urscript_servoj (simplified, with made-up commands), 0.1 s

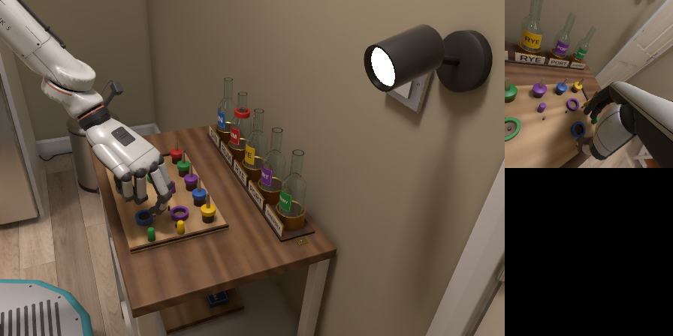R joints 11 4 142 -88 27 107, 483 -152 67, 0 -1 -100, 64 -77 1, 55, tips 21 29 177, 33 104 178, 9 105 178, -14 57 93, -30 56 84. Torso joints 464. Base. Camera 364 -945 690, 36 75 -56, 91 -40 5
servoj([0.1865, 0.0700, 2.4760, -1.5435, 0.4715, 1.8644])
rq_move(153)
set_thumb([0.021, 0.029, 0.177])
set_index([0.033, 0.104, 0.178])
set_middle([0.009, 0.105, 0.178])
set_ring([-0.014, 0.057, 0.093])
set_little([-0.030, 0.056, 0.084])
set_torso([0.464])
set_base([0.000, 0.000, 0.0000])

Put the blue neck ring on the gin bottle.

servoj([0.1919, 0.1205, 2.4729, -1.6520, 0.4635, 1.9819])
set_base([0.000, 0.000, -0.0003])
